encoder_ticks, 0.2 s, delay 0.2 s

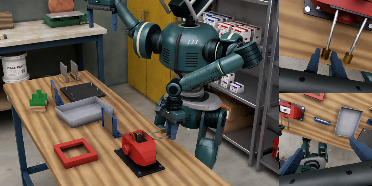R joints -14 143 45 89 -37 105 -145, 366 -250 494, 0 0 -100, 0 -100 0, 110. L joints 110 29 -126 112 -85 57 -133, 412 108 93, 6 -4 -100, -50 -86 0, 25. Torso joints 438. Base. Camera 1665 719 865, -79 -48 -39, -52 86 0
1889,3674,2564,3059,1625,3245,400,110,3302,2375,615,3325,1081,2700,536,25,438,0,0,2048

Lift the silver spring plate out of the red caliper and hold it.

1890,3674,2564,3060,1625,3245,401,110,3313,2379,625,3330,1095,2712,532,33,438,0,0,2048
